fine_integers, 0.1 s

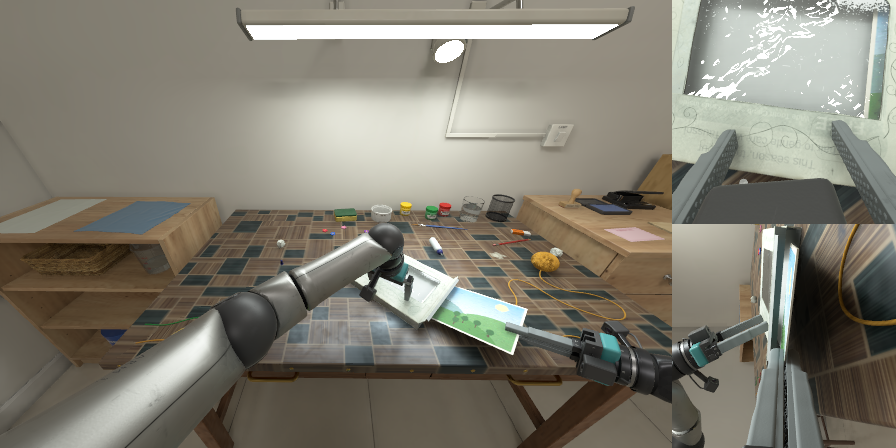R 404 -368 50, 59 78 -23, -16 -16 -97, 0. L 529 -137 37, 36 -23 -90, -53 -85 0, 80. Camera 100 1 480, 87 1 -50, 1 -100 0
40352,-36790,4972,-17212,6091,-4380,31,52925,-13716,3740,28391,-8148,6342,7989

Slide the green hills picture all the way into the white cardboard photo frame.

41341,-35808,4805,-17204,6104,-4393,4031,52923,-13688,3548,28391,-8145,6307,8000
